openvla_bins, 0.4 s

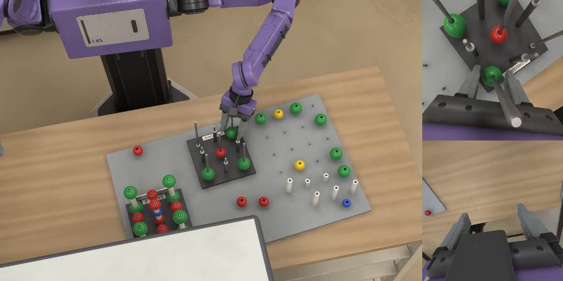R -604 32 1656, 4 47 88, -99 13 -2, 94. L 64 -31 1925, -16 76 64, -88 -40 25, 46. Base. Camera 2542, -4 -47 -88

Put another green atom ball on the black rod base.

128 128 128 128 128 128 255 126 95 65 128 128 128 126 128 128 128
